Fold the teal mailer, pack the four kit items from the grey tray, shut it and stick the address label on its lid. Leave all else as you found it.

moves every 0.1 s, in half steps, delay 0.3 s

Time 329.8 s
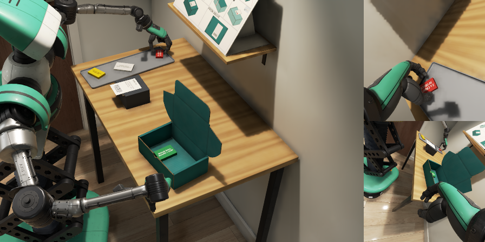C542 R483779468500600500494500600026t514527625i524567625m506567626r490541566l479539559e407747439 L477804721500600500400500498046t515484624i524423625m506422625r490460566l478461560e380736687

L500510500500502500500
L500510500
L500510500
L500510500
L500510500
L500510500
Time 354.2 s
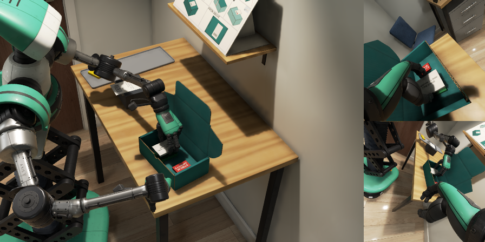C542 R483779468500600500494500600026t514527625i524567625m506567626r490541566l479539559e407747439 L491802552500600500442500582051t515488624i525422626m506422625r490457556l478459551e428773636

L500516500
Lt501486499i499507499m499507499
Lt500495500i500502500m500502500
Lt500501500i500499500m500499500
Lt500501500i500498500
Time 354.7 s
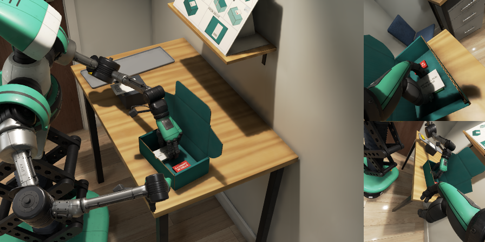C542 R483779468500600500494500600026t514527625i524567625m506567626r490541566l479539559e407747439 L491807552500600500442500582051t515488624i524422626m506422625r490457556l478459551e426775636

Lt500501500i500498500m500498500
Lt500502500i500498500m500497500
Lt500505500i500493500m500494500r500501501l500501501
Lt500504500r500503503l500501504
Lt500501500i499496500r500502506l500501503
Lr500501504l501501506
L498496501m500499500r500500503
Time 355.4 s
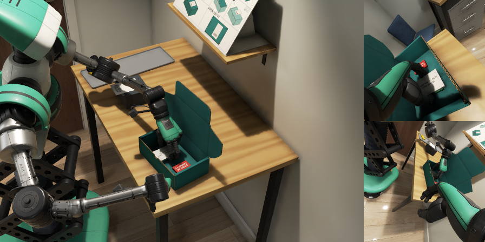C542 R483779468500600500494500600026t514527625i524567625m506567626r490541566l479539559e407747439 L491807552500600500442500581064t515494624i525414626m506415625r490459557l478459553e426775636

L498480501r500500502l501501504
L500460500r500500502l500500502
L500448500r500500502l500500501
L498444501r500500502
L496436504r500500502e517474507
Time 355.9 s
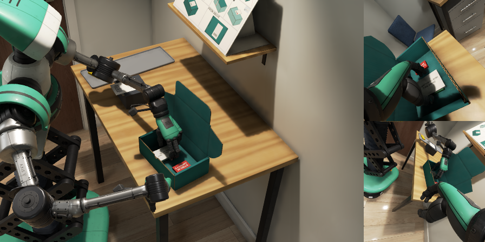C542 R483779468500600500494500600026t514527625i524567625m506567626r490541566l479539559e407747439 L491803552500600500442500581064t515493624i524414626m506414625r490460563l479461559e427774636

L491432513498498501500t500499500i500501500m500501500
L472450539498486501500t500495500m500502500
L451474563501474502500t500499500m500501500
L440486577501470502500
L439488580500468500500
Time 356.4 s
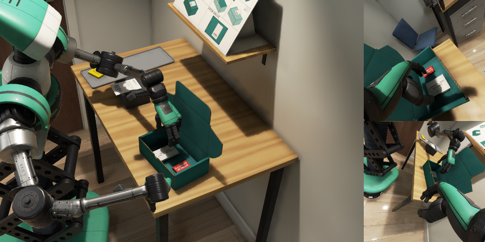C542 R483779468500600500494500600026t514527625i524567625m506567626r490541566l479539559e407747439 L488788555500600499439501579062t515492624i524414626m506414625r490460565l479461559e429769640

L439488578501468502500
L439488578501468502500
L439490578501468502500
L443490574501470502500
L463494546501482502500
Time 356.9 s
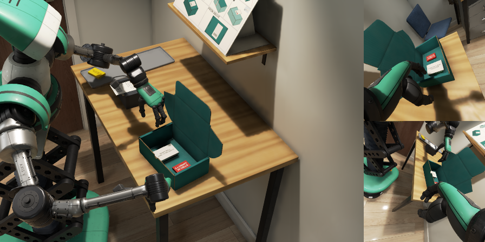C542 R483779468500600500494500600026t514527625i524567625m506567626r490541566l479539559e407747439 L472784576500600499419501558062t515492624i524414626m506415625r490460566l479461559e415770658

hold
hold
L502500499
hold
B499496504
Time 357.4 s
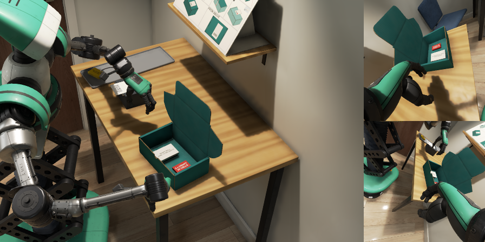C542 R483779468500600500494500600026t514527625i524567625m506567626r490541566l479539559e407747439 L464782586500600500411500546062t515492624i524414626m506415625r490460566l479461559e407768666

B498490512
B498482521
B497474528
B496467535
B496462543
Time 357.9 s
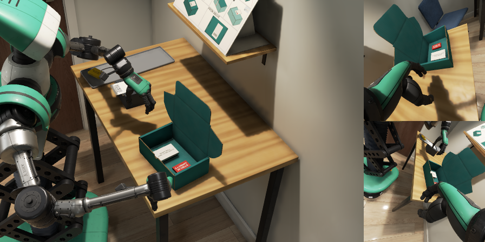C542 R485779469500600500491500600026t514527625i524567625m506567626r490541566l479539559e411747436 L463782586500600499410500543062t515492624i524414626m506415625r490460566l479461559e403768664

B496457549
B495452554
B495448558
B495445561
B494444562
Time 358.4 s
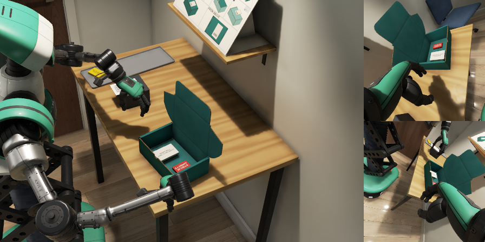C542 R500779468500600500473500596026t514527625i524567625m506567626r490541566l479539559e430747424 L456782579500600500403500526062t515492624i524414626m506415625r490460566l479461559e385768647

B494444563
B495444562
B495446560
B495449557
B495453552
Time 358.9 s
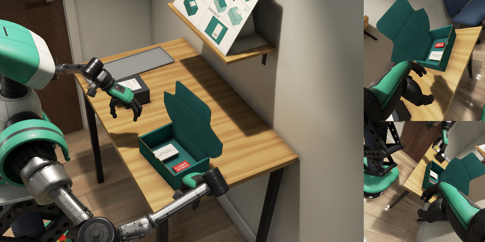C542 R517779471500600500452500587026t514527625i524567625m506567626r490541566l479539559e459747413 L449782569500600500400500503062t515492624i524414626m506415625r490460566l479461559e364768620

B496458547
B496464540
B496471533
B497478525
B498485517
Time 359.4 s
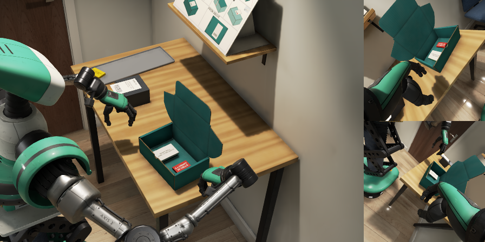C542 R529779476500600501438499578026t514527625i524567625m506567626r490541566l479539559e484747409 L447782562500600500401500487062t515492624i524414626m506415625r490460566l479461559e353768595

B499492509
hold
hold
hold
hold
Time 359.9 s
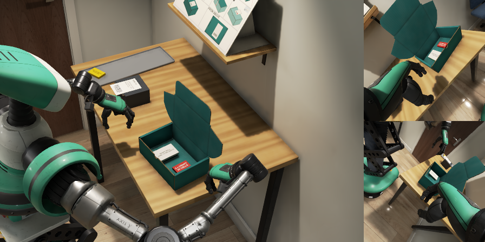C542 R533779479500600501434500575026t514527625i524567625m506567626r490541566l479539559e492747409 L446782560500600500402500482062t515492624i524414626m506415625r490460566l479461559e350768587

hold
L487498545494492510500t500501500m500499500
L472498590488482517500
L464498610495478507500
L460498607506478495500
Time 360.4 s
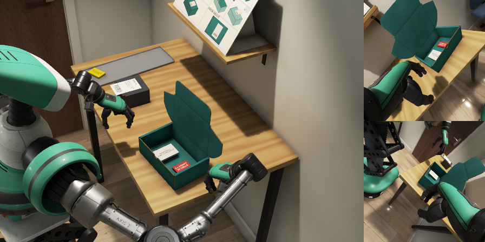C542 R533779479500600501434500575026t514527625i524567625m506567626r490541566l479539559e492747409 L444782566495600497403495478062t515492624i524414626m506414625r490460566l479461559e349767588

L461498605511478490500
L463498604507478492500
L464498606504478496500
L465498607502478499500
L465498607502478499500
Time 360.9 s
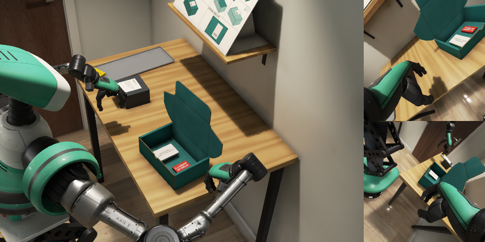C542 R533779479500600501434500575026t514527625i524567625m506567626r490541566l479539559e492747409 L435782591499600499408499460063t515492624i524414626m506414625r490460566l479461559e331757589

L464498606502478499500
L463496604500478500500
L464496606500478500500
L464502606503478501500
L466506607503480501500
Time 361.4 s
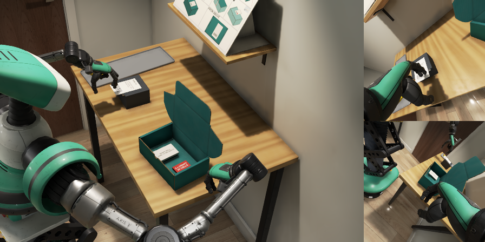C542 R533779479500600500434500575026t514527625i524567625m506567626r490541566l479539559e492747409 L425781620500600499418500443063t515492624i524414626m506414625r490460566l479461559e323749588

L468514606500482500500
L470522605500486500500
L472528604502488499500
L473530603503486501500
L473532603503486501500
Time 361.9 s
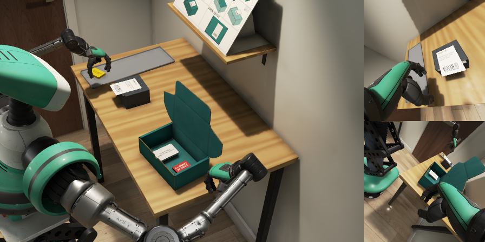C542 R533779479500600500434500575026t514527625i524567625m506567626r490541566l479539559e492747409 L416784648500600499429499430063t515492624i524414626m506414625r490460566l479461559e327751589

L474534600503488501500
L477538592503488501500
L481546579503490501500
L489558548503494501500
L496560518
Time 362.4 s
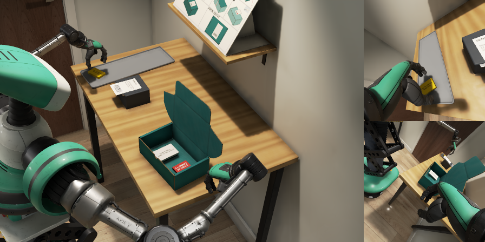C542 R533779479500600500434500575026t514527625i524567625m506567626r490541566l479539559e492747409 L409793675500600499438499422063t515492624i524414626m506414625r490460566l479461559e340756592

L499540503
L502514499
hold
hold
L500500500
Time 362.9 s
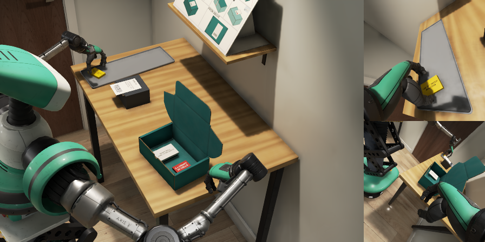C542 R533779479500600500434500575026t514527625i524567625m506567626r490541566l479539559e492747409 L407804682500600500440500420063t515492624i524414626m506414625r490460566l479461559e346758592

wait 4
L497500499
L497504499
L497508499
L499512498
L499512498
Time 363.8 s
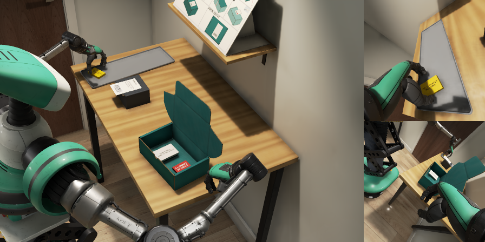C542 R533779479500600500434500575026t514527625i524567625m506567626r490541566l479539559e492747409 L407805681500600500440500420063t515492624i524414626m506414625r490460566l479461559e346758592

L500510500
L500510500
L500510500
L497512499
L500510500
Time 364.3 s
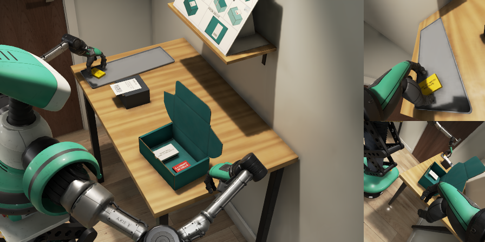C542 R533779479500600500434500575026t514527625i524567625m506567626r490541566l479539559e492747409 L407808681500600500440500420063t515492624i524414626m506414625r490460566l479461559e346759592

L500510500
L500510500
L499512498
L500500500
hold
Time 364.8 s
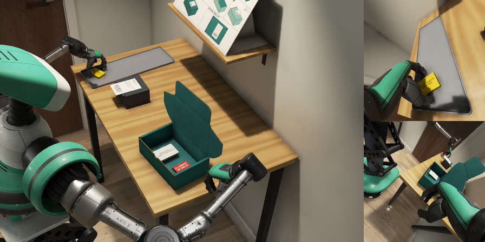C542 R533779479500600500434500575026t514527625i524567625m506567626r490541566l479539559e492747409 L406810681500600500440500420063t515493624i524414626m506414625r490460566l479461559e346760592

hold
hold
hold
Li500499499
hold
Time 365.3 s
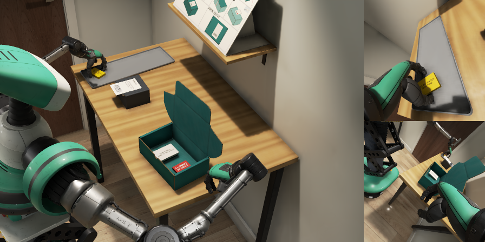C542 R533779479500600500434500575026t514527625i524567625m506567626r490541566l479539559e492747409 L406810681500600500440500420063t515493624i524415626m506414625r490460566l479461559e346760592

L499504498
L499506498t500496500i500505500m500504500
Lt500495500i500507501m500505500
L500508500t500495500
Lt500495500i500505500m500505500
Lt500495500i500505500m500505500
Li500505500m500505500
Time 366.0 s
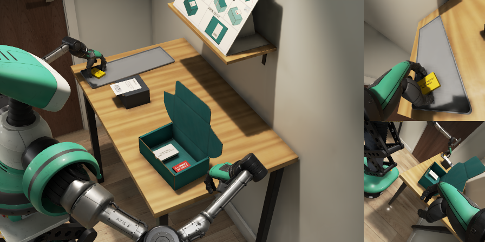C542 R533779479500600501434500575026t514527625i524567625m506567626r490541566l479539559e492747409 L406810681500600500440500420057t515491624i524419625m506418625r490460566l479461559e346760592

Lt501495500i500505500m500505500
Lt501495500i500505500m500505500
Lt501495500i500505500m500505500
Lt500494500i500505500m500504500
Li500506500m500504500
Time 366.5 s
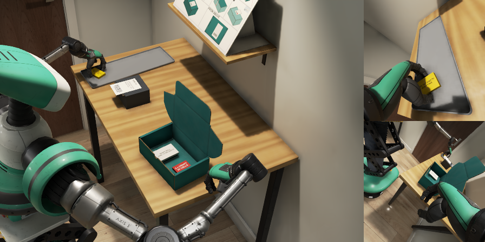C542 R533779479500600501434500575026t514527625i524567625m506567626r490541566l479539559e492747409 L406810681500600500440500420048t515489624i524424625m506426625r490460566l479461559e347760592

Lt500494500i500506500m500505500
Lt500499500i500506500m500499500
Lt500498500i500502500m500501500
Lt501491499i499504499m500504499l500500499
Lt501484498i499507498m500507498r500500497l500500497
Lt502479497i499510497m500508497l501500497
Li499509498r500500497
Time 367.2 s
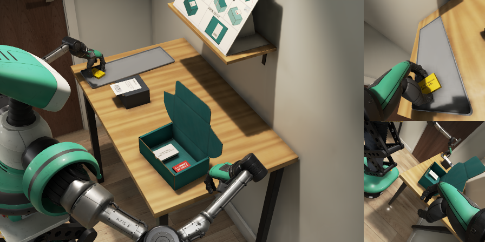C542 R533779479500600501434500575026t514527625i524567625m506567626r490541566l479539559e492747409 L407810681500600500440501420042t515487624i524430626m506430625r490460566l479461559e346760592

Li499509498m499509497r500500497l501499498
Ll500500498
Lr500500497l500500498
L498500501t501480497m500508498r500500497l500500498
L498478501
L502450499r500499498l500499498
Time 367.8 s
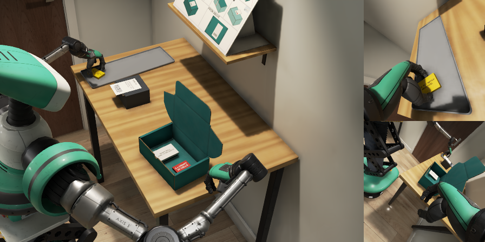C542 R533779479500600501434500575026t514527625i524567625m506567626r490541566l479539559e492747409 L406810681500600500440500420039t515486624i524431625m506431625r491460560l479460555e347760592

L507422487501504497500
L515414468499510498500
L530432440500522500500r499499499l500499499
L544456419500530500500
L548468409498534501500
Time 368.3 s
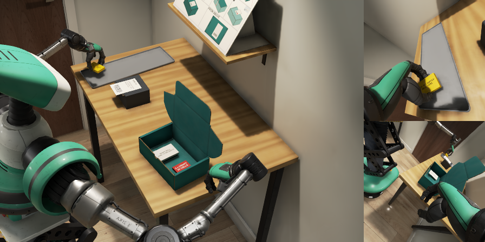C542 R533779479500600500434500575026t514527625i524567625m506567626r490541566l479539559e492747409 L408796678500600500437500422039t514485624i524431625m506431625r491459557l479459552e343757592

L550468408498534501500r500499499
L550468408498534501500
L552472407497534499500
L552476409497534499500
L554484408497536499500e507502501
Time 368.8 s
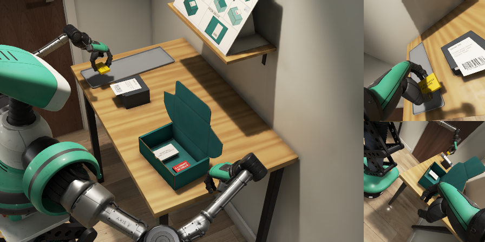C542 R533779479500600500434500575026t514527625i524567625m506567626r490541566l479539559e492747409 L420786655499600501417500444039t514485624i524431625m506431625r490458556l478458551e336756591

L557492409499538498500
L558496410500538500500
L558500410498538501500
L558500410497538499500
L558500410499538498500
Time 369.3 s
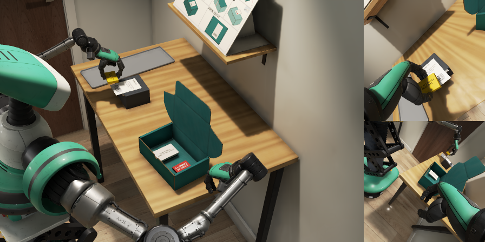C542 R533779479500600500434500575026t514527625i524567625m506567626r490541566l479539559e492747409 L435782631500600501404500474039t514485624i524431625m506431625r490458556l478458551e339758591

L558500410500538500500
L558498410500538500500
L558500410500538500500
L559500412500538500500
L559500412500536500500
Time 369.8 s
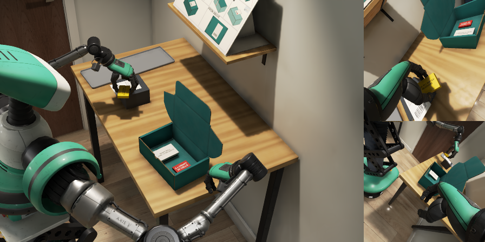C542 R533779479500600500434500575026t514527625i524567625m506567626r490541566l479539559e492747409 L450783607500600500400500509039t514485624i524431625m506431625r490458556l478458551e351763591

L558500410499536498500
L558500410497536499500
L559502412498534501500
L561504413500530500500
L564506414502528499500
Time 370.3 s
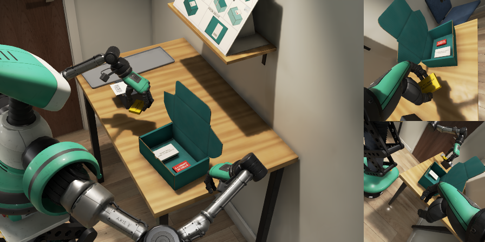C542 R533779479500600500434500575026t514527625i524567625m506567626r490541566l479539559e492747409 L466783584500600500409500542039t514485624i524431625m506431625r490458556l478458551e369766588

L564506414500526500500
L564508414499526498500
L564508414499526498500
L564506414499526498500
L564506414502526499500
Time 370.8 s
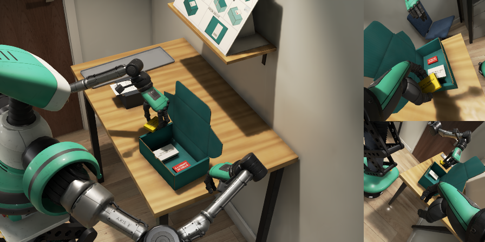C542 R533779479500600500434500575026t514527625i524567625m506567626r490541566l479539559e492747409 L483785561500600500423500564039t514485624i524431625m506431625r490458556l478458551e389765581

L564506414502526499500
L555506423499524498500
L531502455499514498500
hold
L499498503
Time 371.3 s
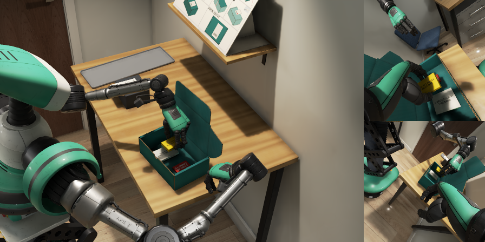C542 R533779479500600500434500575026t514527625i524567625m506567626r490541566l479539559e492747409 L500787538499600500441500581039t514485624i524431625m506431625r490458556l478458551e409760567

hold
L502508499
L512534496
L517556494
L517562494e504510487
